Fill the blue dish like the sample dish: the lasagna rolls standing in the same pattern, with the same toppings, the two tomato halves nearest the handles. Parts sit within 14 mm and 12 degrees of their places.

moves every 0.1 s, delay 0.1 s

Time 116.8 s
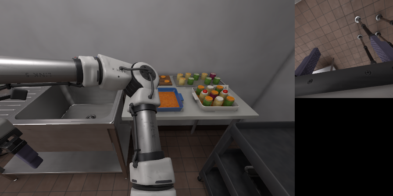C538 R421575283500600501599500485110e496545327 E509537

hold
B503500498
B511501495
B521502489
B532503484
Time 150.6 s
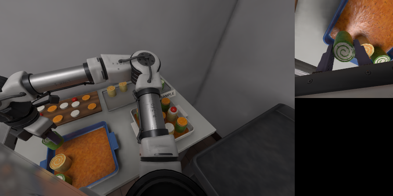C546 R413607298500600500595500468041e498552331 E522545

R500523499
R500520499
R500516499
R500511500
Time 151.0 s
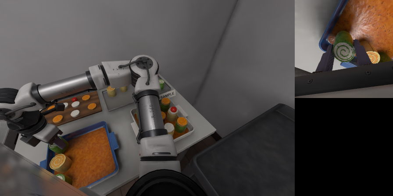C546 R413616298500600500595500468041e497556332 E522545

R500506500
hold
R500501500
R500500500
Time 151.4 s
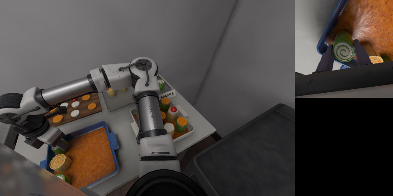C546 R413619298500600500595500468041e497558333 E522545

hold
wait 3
R501500500
hold
hold
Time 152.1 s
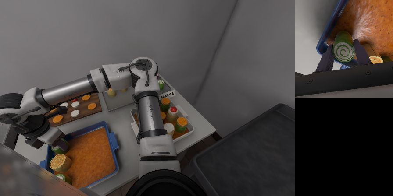C546 R414619298500600500595500468041e497558333 E522545

hold
R500500500500500500525
hold
hold
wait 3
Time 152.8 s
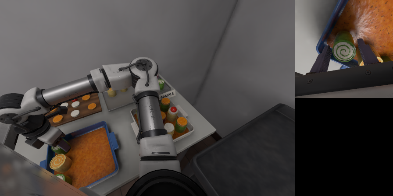C546 R414619298500600500595500468065e497558333 E522545

hold
hold
R501488504
R504477511
R510475526
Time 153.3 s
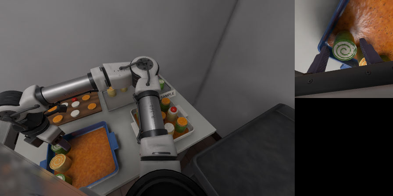C546 R414616299500600500595500468066e498557333 E522545

R515480541
R518487549
R519493551
R519497551
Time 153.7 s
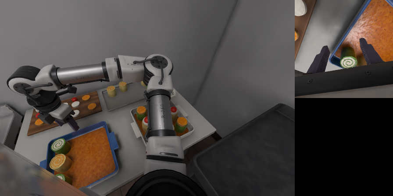C546 R420608317500600500595500468066e508555333 E522545

R519499552
R519500552
R519500552
R520500552
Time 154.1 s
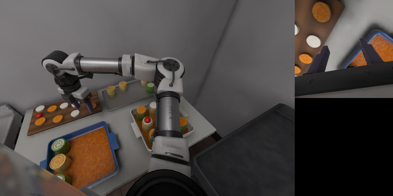C546 R428608336500600499595500469066e518558333 E522545

R520501552
R519501552
R519501551
R519502551
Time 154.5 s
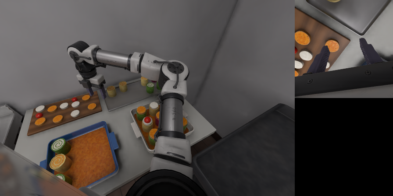C546 R437608362500600499595500469066e522560333 E522545

R519503550
R515506542
R511507532
R506505518
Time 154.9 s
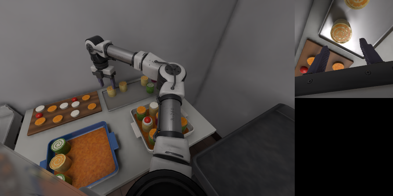C546 R444610381500600499595500468066e521563333 E522545

hold
hold
hold
hold
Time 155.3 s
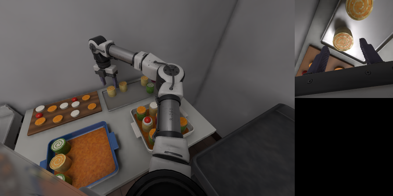C546 R445610384500600500595500468066e520564334 E522545

hold
R499509500500500500497
R499518501
R499522501
R500519500500500500497
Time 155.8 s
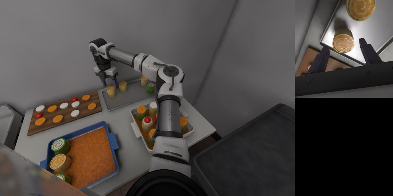C546 R445614384500600500595500468063e520565334 E522545

R500514500
R500510500500500500497
R500505500
R500501500500500500497
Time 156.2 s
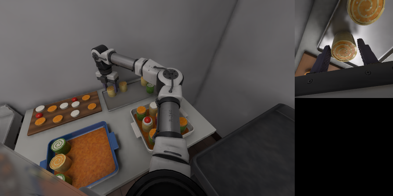C546 R445621384500600500595500469057e520569335 E522545

hold
R500500500500500500497
hold
R500500500500500500497
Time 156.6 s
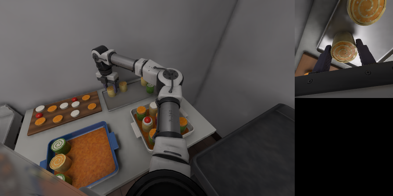C546 R445621384500600500595500469051e520569335 E522545

hold
R500500500500500500497
hold
hold
R500500500500500500497
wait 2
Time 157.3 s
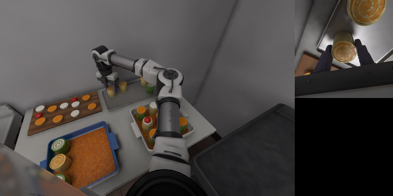C546 R445621385500600500595500469046e521569335 E522545

R500489500500500500497
R499478498
R497468488500499500500
R495465476500498500500
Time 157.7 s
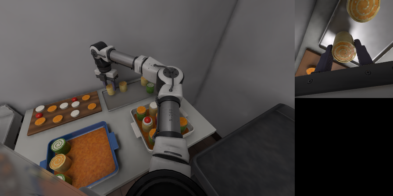C546 R445615384500600500595500469044e520566334 E522545

R493469464500498500497
R491478455
R490487451500498500500
R489492450
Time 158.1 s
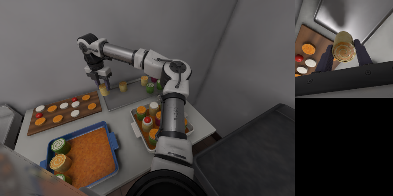C546 R442604367500600500596500471043e524559332 E522545

R489496448499498500497
R489498448499498500500
R489499448
R489500448500498500500
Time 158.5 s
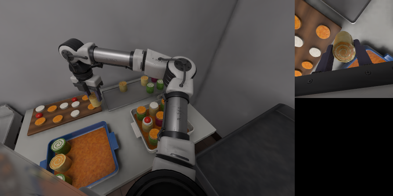C546 R437602345500600500597500474042e526556331 E522545

R489500448
R489501448499498500500
R489501449499498501500
R489502450499498501500
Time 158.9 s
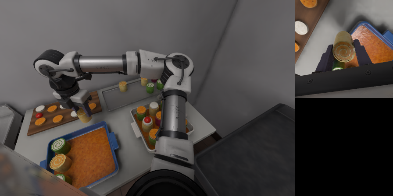C546 R432603323500600500597500477042e523553331 E522545

R491504458499499500497
R493506468499499500500
R497505483
R499502494
